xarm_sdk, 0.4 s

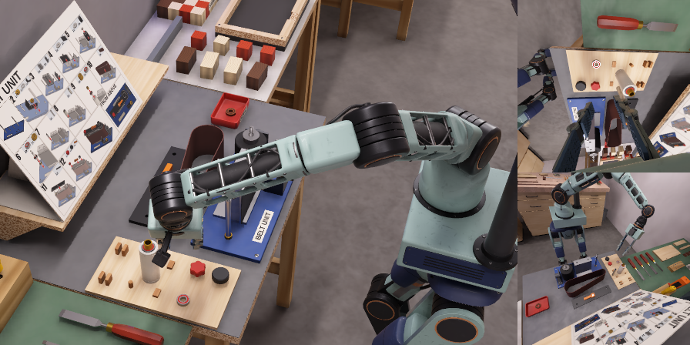R 518 282 167, 13 -40 -91, 95 30 0, 46. Base. Camera 96 1234 1400, 19 -68 -71, -95 -30 3
arm.set_servo_cartesian([518.1, 281.7, 166.9, -180.0, 25.1, 107.4])
arm.set_gripper_position(281)
base.move(0.0, 0.0, 0.0)

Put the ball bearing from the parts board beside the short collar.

arm.set_servo_cartesian([510.0, 325.5, 88.6, -179.9, 24.9, 94.0])
base.move(-0.1, -0.1, 0.0)
